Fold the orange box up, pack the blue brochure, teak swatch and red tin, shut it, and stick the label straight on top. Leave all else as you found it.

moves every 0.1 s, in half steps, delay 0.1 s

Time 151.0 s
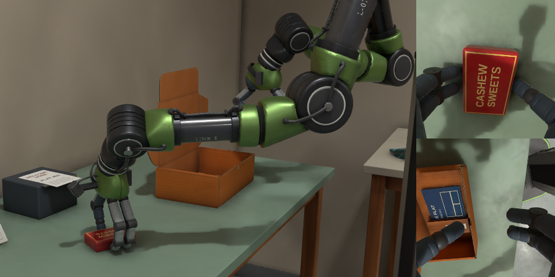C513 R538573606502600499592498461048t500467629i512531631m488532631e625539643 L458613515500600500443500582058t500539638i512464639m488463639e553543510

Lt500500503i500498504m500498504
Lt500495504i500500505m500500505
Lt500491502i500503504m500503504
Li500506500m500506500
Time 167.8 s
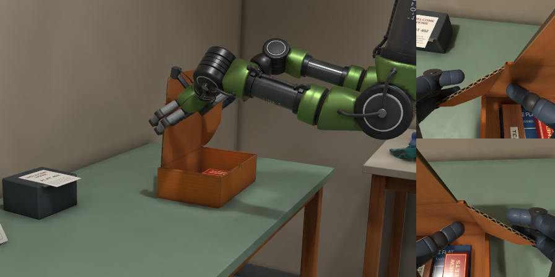C513 R504572640431567527536500593049t500467629i512531631m488535632e629545612 L478572583434567534545500589048t500532629i512468630m488465631e585546513

hold
Rm500494498 Lt500501501m500506498
Rm500494498
Rm500494498 Lm500506498
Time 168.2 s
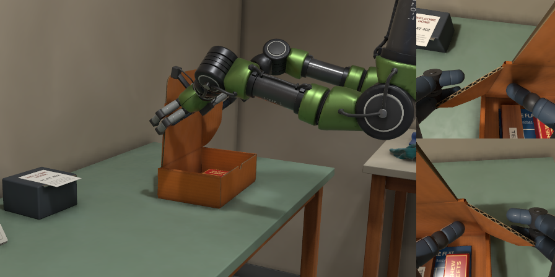C513 R504572640431567528538500593048t500467630i512531631m488534631e630545612 L478572584433567533544500590048t500532629i512468630m488466631e586546513

Rm500494498 Lm500506498
Rm500494498
hold
Rt500499500 Lt500501500
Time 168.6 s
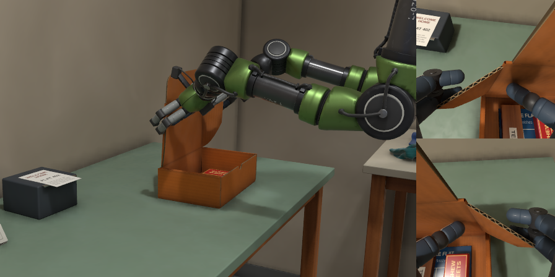C513 R504572640431567528538500593047t500467630i512531631m488532631e630545612 L478572584433567533544500590047t500533630i512468630m488468631e586546513

Lm500505498
R504498498t500505500i500494500m500498500 L504500500t500494500i500506500m500502499
R506498495500502500500t500511500i500488500m500499500 L509500500500498500500t500488500i500512500m500501500
R512500492500504500500t500512500i500488500m500500501 L515500499500494500500t500488500i500512500m500499500
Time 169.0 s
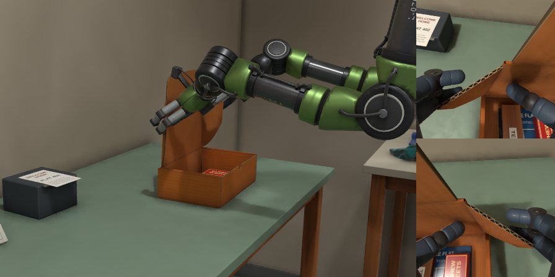C513 R504572640431567528538500593045t500469630i512529631m488532631e630545612 L479572584433567533544500590044t500531630i512470630m488468631e586546513

R515500490500508500500t500512500i500488500m500500499 L519500497500492500500t500488500i500512500
R517500489500508500500t500500499i500501499m500497499 L521500498500492500500t500500499i500499500m500503499
R517502489500510500500t500500498i500501499m500494498 L521502498500492500500t500499498i500499499m500507498
R517502489500510500500t500502496i500500498m500491497 L521502498500492500500t500498496i500499498m500510497
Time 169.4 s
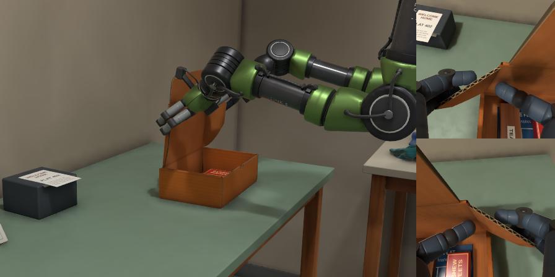C513 R506572638432567530541500591030t500479629i512519630m488534632e632546611 L481572583432567530540500591030t500520629i512480631m488465631e588546512

R515500490500510500500i500498498 L519502497500492500500i500502498
R515500490500508500500t500506497i500495498m500490497 L517500498500492500500t500494497i500505498m500511497
R512500492500508500500t500504499m500491498 L513500500500490500500t500496499
R508500494500510500500t500503500 L512500501500490500500
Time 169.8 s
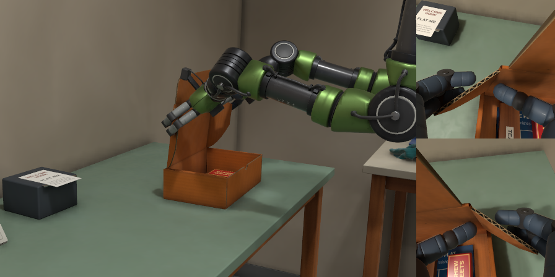C513 R508573637434567533545500589024t500483625i512518628m488529630e635546610 L484572583431567527536500593023t500516625i512482628m488471630e591547511

R506500495500510500500t500503500i500497500m500492498 L509500500500492500500t500497500i500503500m500508498
R505500493500508500500t500503500i500497500m500492498 L506500499500492500500i500503500m500508498
Ri500497500m500492498 Lm500508498
Rt500503500i500497500m500492498 Lt500498500i500503500m500508498
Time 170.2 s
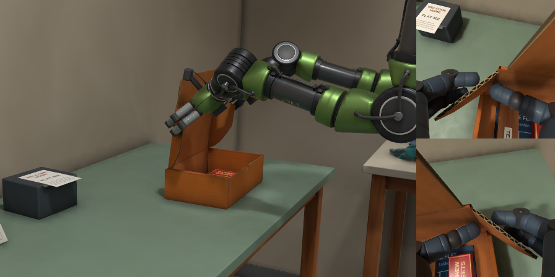C513 R509573637435567537549500587017t500486625i512514628m488526630e636546609 L485573583430567524532500595016t500513625i512485628m488474630e592547510

R501498497500502500500i500497500m500492498 Lt500498500m500508498
Rt500503500m500492498 Lt500497500i500502500
Ri500497500m500492498 Li500502500m500507498
Rt500502500m500492498 Lt500498500i500502500m500507498
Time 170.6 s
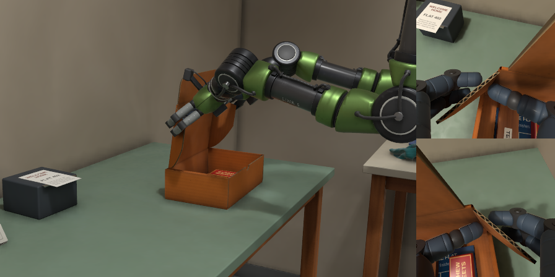C513 R509573637436567537550500587011t500489625i512511628m488523630e637546609 L485573582430567523531500595011t500511625i512488628m488477630e593547510

Rt500502500i500497500m500492498 Lt500498500i500503500m500508498
Rt500503500 Lt500497500
Ri500498500
R502500499t500502500 Lt500497499i500502500m500507498
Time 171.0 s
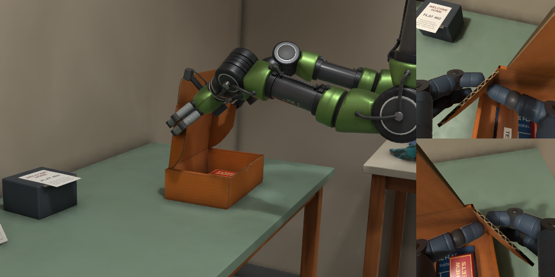C513 R509572636436567537550500587008t500490626i512509628m488521630e637546609 L485572583430567523531500595008t500510626i512490628m488479630e593547510

Rt500501501i500500501m500494499 Lt500497499i500501500
Rt500499501i500501501m500496499 Lt500499500i500500501m500505499
Rt500499501i500502501 Lt500500501i500498502m500504500
Rt500498501i500502501m500497499 Lm500503500
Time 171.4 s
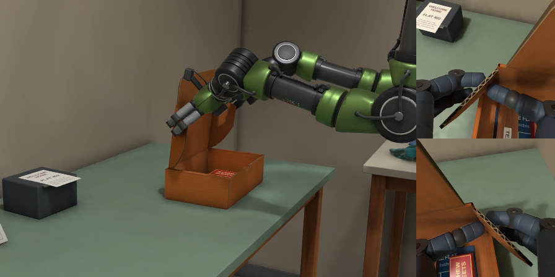C513 R509572636436567537550500587008t500490627i512509629m488520631e637546609 L485573583430567523531500595007t500510626i512491628m488480630e593547510

R507502496t500501499i500500501m500496498 L508500498t500498500i500499500m500505499
R517502489t500504498i500497499m500493497 L519502497t500495497i500503498m500507497
R526504485t500506497i500495498m500491497 L529502495t500494496i500504497m500508496
R532504484 L534504492t500494496i500505498m500510496
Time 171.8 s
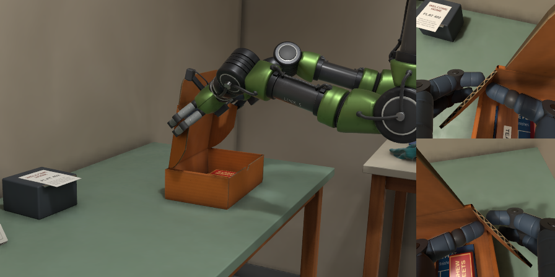C513 R510573636436567537550500587007t500491627i512509629m488520631e637546609 L486573582430567523531500595006t500508626i512491629m488480631e593547510

R530502480t500505498i500496498m500491497 L536502496t500496498
R524502477i500496498m500492497 L535502503
R515500477t500504499i500495498m500492497 L528500506t500496499i500504499
R507500483
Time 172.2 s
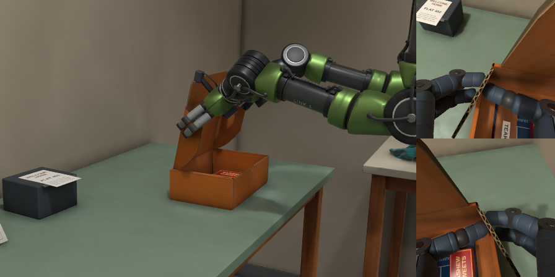C513 R515574633436567537550500587000t500495625i512508629m488516630e642547607 L491573582430567523531500595000t500505624i512492629m488484630e598547507

Ri500492497 Li500507497m500506498
Ri500491495m500495498 L506500504i500509496
hold
Lm500504498
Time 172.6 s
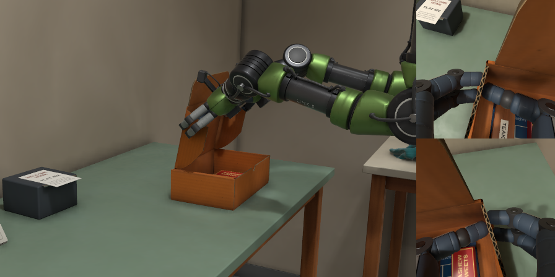C513 R515574632436567537550500586000t500495626i512509630m488514630e643547607 L492573582429567523531500595000t500504625i512490630m488486630e599547506

hold
Li500509495
Ri500493496m500497499 Lt500499500i500507497m500503499
Rt500501500i500497499m500499500 Li500503499m500501500
Rt500499500i500501500m500501500 Lt500501500i500499500m500499500
Rt500498500i500502500m500502500 Lt500502500i500498500m500498500
Rt500496500i500503500m500503500 Lt500504500i500497500m500497500
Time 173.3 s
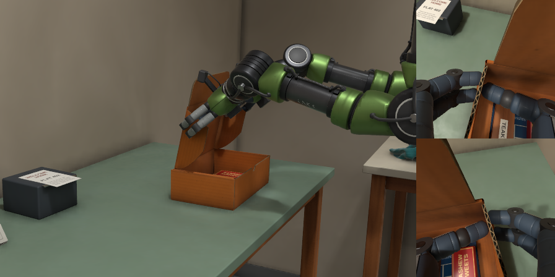C513 R515574632436567537550500586001t500495626i512511630m488515630e643547607 L493573582430567523531500595001t500504625i512488630m488484630e599547506

Rt500495500i500503499m500503499 Lt500505500i500497499m500497499
Rt500484502i500512499m500512499 Lt500516502i500488499m500488499
Rt500481503i500518500m500517500 Lt500520503i500483499m500483499
Rt500483503i500516500m500517499 Lt500518503i500485500m500483499
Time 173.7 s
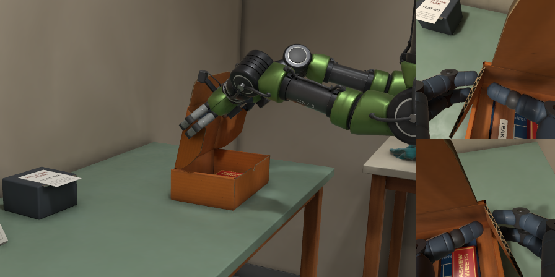C513 R515574632436567537550500587019t500485627i512518630m488524631e643547607 L493573582430567523531500595018t500514626i512481630m488476631e599547506

Ri500508500m500513499 Li500493501m500488500
Ri500501500m500508499 Lt500505502i500499501m500493500
Rm500503500 Lt500502501m500497500
Rt500499500 L502498499500502500500m500500501
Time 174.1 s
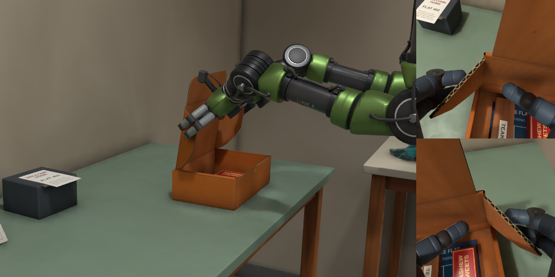C513 R515574632436567537550500587045t500472629i512529630m488540630e643547607 L493574583430567523531500595045t500528629i512471631m488461630e599547506

R503498501500494500500m500498500 L503498496500508500500i500501500m500502500
R505498502500486500500m500496500 L502498495500516500500m500504500
R507498505500474500500m500495500 L500498491501526502500m500505500
R508498507500466500500m500494501 L499498489500536500500m500506500
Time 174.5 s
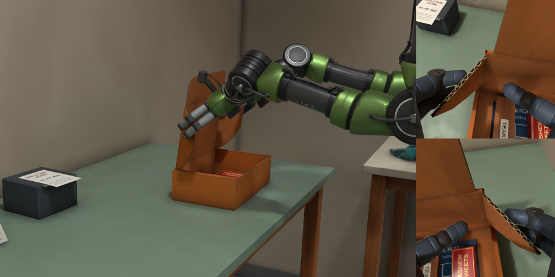C513 R515574632434567534546500589045t500471629i512528630m488538630e643547607 L493573582431567527536500593044t500529629i512472631m488462631e598547507

R509496509500458500500m500494501 L498496487500542500500m500506500
R511496508500456500500m500495501 L498496487500544500500
R511496508500454500500 L497496486501544502500m500504500
R511496508500456500500 L499496485500546500500m500502500
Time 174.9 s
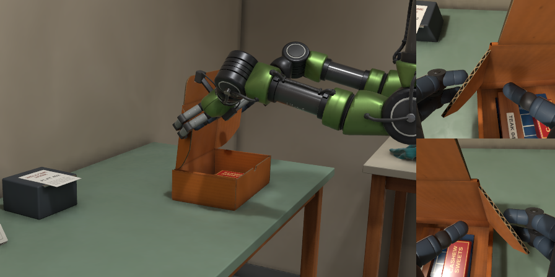C513 R516574633429567519525500597042t500471629i512528630m488532631e641547608 L492573581439567542556500583042t500529629i512472631m488468631e596547508

R512496510500456500500 L498494483500546500500m500500501
R513496513498456501500m500501499 L496496479500546500500m500499500
R513496518498456501500 L496498478500546500500
R514498520500458500500m500500499 L495500476500542500500m500501499
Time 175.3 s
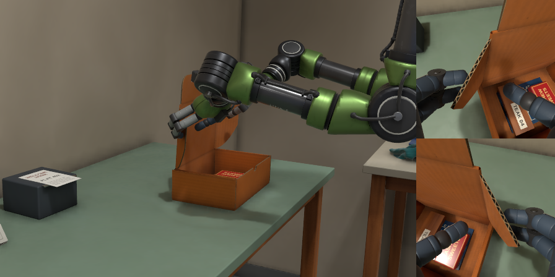C513 R518573634426567500501500600041t500471629i512528630m488532631e636546611 L492573578451567556575500566041t500529629i512472631m488468631e589546510

R512498514500468500500m500498500 L496498482500532500500m500504499
Rm500496500 L499498489
R505498502m500496500
hold
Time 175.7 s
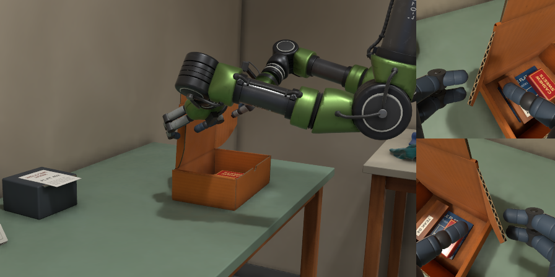C513 R519573636427567488484500599040t500471629i512528630m488530631e631545615 L491573576461567564585500552040t500529629i512472631m488471630e582546511

hold
hold
R501500502500494500500t500505500i500495500m500495500 L499498498500504500500t500495500i500505500m500505500
R500498504500488500500 L497498499500510500500
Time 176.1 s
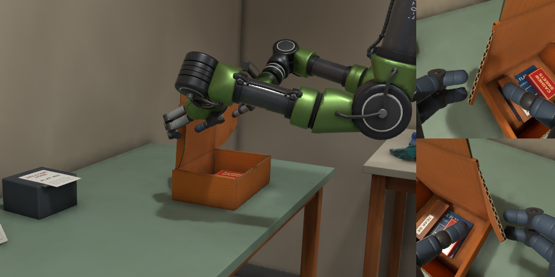C513 R520573636427567488483500599039t500471629i512528630m488528631e631545616 L492573576461567564586500552039t500529629i512472631m488472630e582545511

R499498507500484500500m500495500 L496496497500514500500t500495500i500505500
R499496507500482500500t500505500i500495500m500495500 L496496497500516500500t500495500i500505500m500505500
R499496507500482500500t500505500i500496500m500495500 L496496497500516500500t500495500i500505500m500505500
R501496506500482500500i500496500m500495500 L498498496500516500500t500495500i500505500
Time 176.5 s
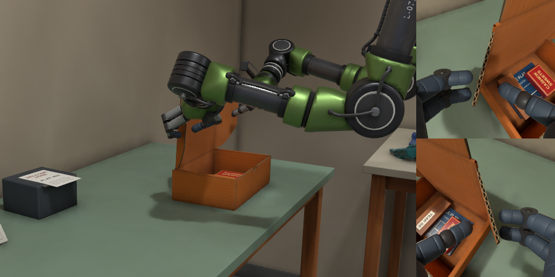C513 R519573637428567481475500597028t500478629i512522630m488522631e628544618 L491573576466567566589500545027t500522629i512478631m488478630e578545512

R501498506500482500500t500505500i500496500m500495500 L496498497500516500500t500495500i500505500m500505500
R501496506500482500500t500505500i500496500m500495500 L498496496500514500500t500495500i500505500m500505500
R500498504500486500500i500496500m500495500 L498498496500510500500t500495500i500505500
Rt500505500i500496500m500495500 Lt500495500i500505500m500505500
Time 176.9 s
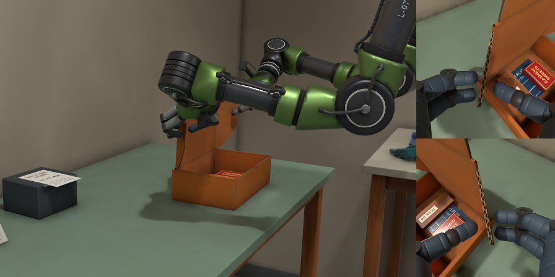C513 R519573638430567474465500594017t500483629i512518630m488516631e624543621 L490573575472567569593500537016t500516629i512484631m488483630e574544512

Rt500505500i500496500m500495500 Lt500495500i500505500m500505500
Ri500496500m500495500 Lt500495500i500505500m500505500
Rt500505500i500496500m500495500 Lt500495500i500505500m500505500
Rt500505500i500496500m500495500 Lt500495500i500505500m500505500
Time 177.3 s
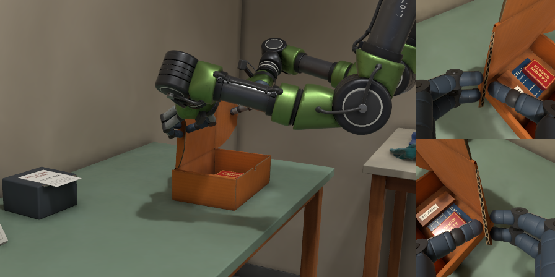C513 R519573638431567472463500593007t500488629i512513630m488511631e623543622 L490572575473567569593500536005t500511629i512489631m488488630e573544513

Ri500496501m500501500 Lt500495500i500505500m500505500
Rt500500501i500496500 Lt500499499i500501499m500501499
Rt500499500i500495500 Lt500495496i500504497m500504497
Rt500501500i500499500m500499500 Lt500491492i500508494m500507495
Rt500506497i500497498m500495498 Lt500489492m500508495
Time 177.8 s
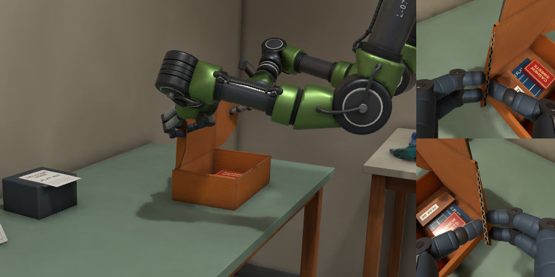C513 R519573638431567472463500593002t500491630i512509631m488511631e623542622 L490572575473567569593500536000t500508629i512492631m488491631e573544512

Rt500510493i500495496m500492496 Li500509495m500508496
R504500496500508500500t500512491i500492495m500490495 L507498501500494500500
R505502488500520500500m500491495 L513498504501482497500
R506502481497532499500t500510493 L521500505501470497500
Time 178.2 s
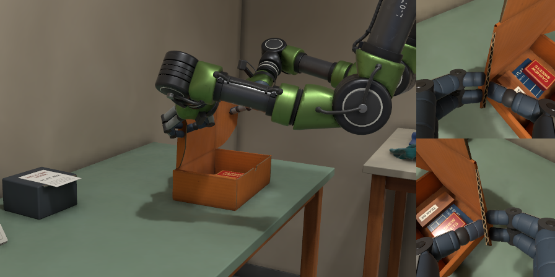C513 R519573638431567473464500593000t500494628i512508630m488509630e623543622 L490573575473567569593500537000t500507628i512492630m488491630e573544512

R509502478496538500500i500492496 L524500508503462496500
R508504476496542500500 L524502508503460496500
R506504477496542500500 L523502511503460496500
R504504478496544500500 L521502512503460496500
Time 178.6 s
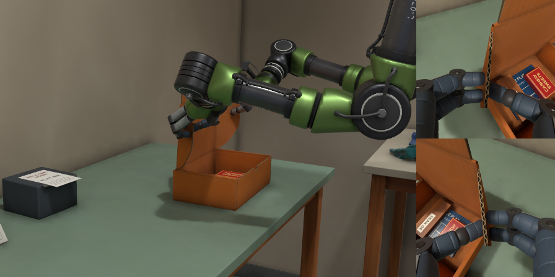C513 R520573636427567486482502598000t500494628i512508630m488509630e630545616 L493573576462567564585498553000t500507628i512492630m488491630e583546511

R504504478496544500500 L520502513504458498500
R502504477496542500500 L519502515504458498500
R502504477496542500500 L519502515504458498500
R500504478494542501500 L518502518504460498500
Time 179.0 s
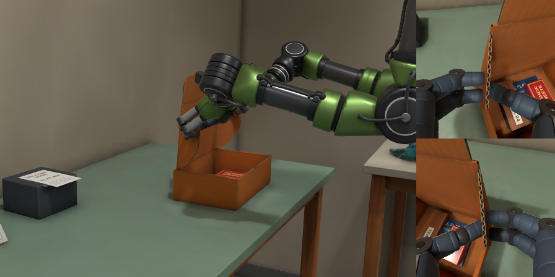C513 R520573633426567503506503600000t500494628i512509630m488509630e639546610 L495573578449567554570496571000t500507628i512491630m488491630e593547509

R498504479495542503500 L516502519504460498500
R496504479496540502500 L515502517504464498500
R497504481496532502500 L513502516504470498500
R497504486496522502500 L511502513504478498500
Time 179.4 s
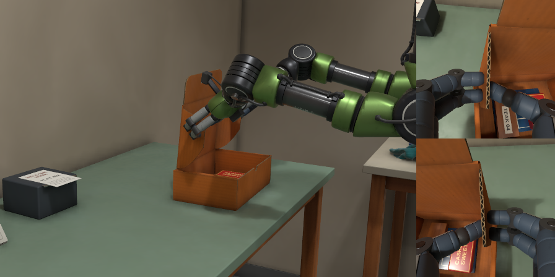C513 R520573630428567518529506595000t500494628i512509630m488509630e646547607 L497573580438566542552494585000t500507628i512491630m488491630e600547506

R500502491498512501500
hold
R500502496
hold
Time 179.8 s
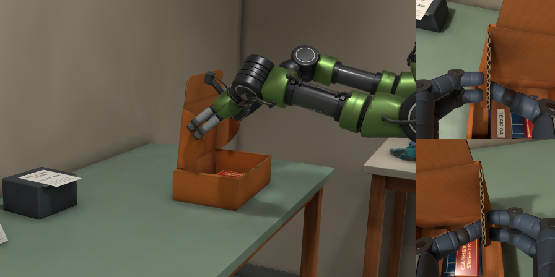C513 R519574629429566525539507592000t500494628i512509630m488509630e648547606 L498573580435566537543493590000t500507628i512490630m488491630e603546505

hold
R509508491492486502500 L513506498504516496500t500491494m500509495
R518512487487474504500 L521512494513528494500
R525520483487472504500 L529518490513528494500
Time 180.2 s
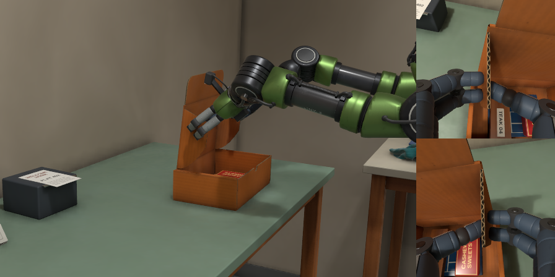C513 R520574629428566522537508593000t500494628i512510630m488509630e648547606 L498574580436566540546491588000t500507629i512490630m488491630e603546505

R528526484491480504500 L531524491
R529532481 L532530493
R527536482 L532536493
R521542485t500510494i500488495m500490494 L524542495
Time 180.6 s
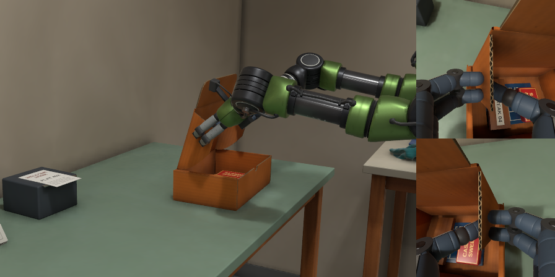C513 R524577627425565512527514595000t500493629i512511630m488510631e650547605 L503577578441565548553486583000t500508629i512489630m488491631e605546504

R513548489 L517548498500502500500
R504552494502498504500 L507552501502502504500
R496552497504498507500 L500552504502502508500
R494550501506498513500 L496548504504504512500
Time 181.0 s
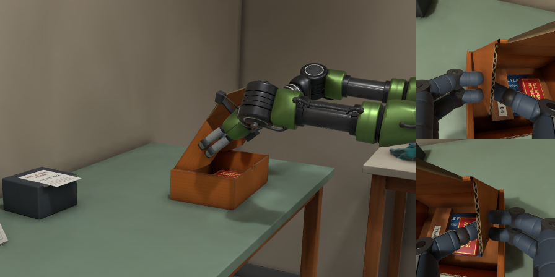C513 R527584625424564512527514595000t500493629i512511630m488510631e653546604 L505583577440564549554486583000t500507629i512489630m488491630e608546503

R495544503507496514500 L495544503505504515500
R497540504507496514500 L494538501507502514500
R497534504506498513500 L496534500506502513500
L496524502
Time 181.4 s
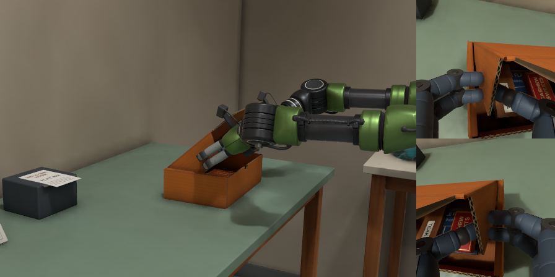C513 R526590626419557514525512596000t500493629i512510630m488509631e654546603 L504590578436557551555488583000t500507629i512490630m488491631e609546503

hold
hold
Lt500490493i500510497m500509494
R499504498
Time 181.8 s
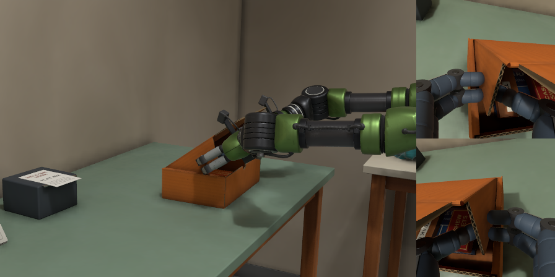C513 R526592627417554515525512596000t500493629i512510629m488509631e654546603 L504592577434554552556488582000t500507629i512490629m488491631e609546503

hold
Rt500505497i500495498m500495497
Rt500501500i500499500m500499500
Rt500498500i500501500m500502500
Rt500497500i500503500m500503500
Rt500496500i500504500m500504500
Rt500492500i500507500m500506500
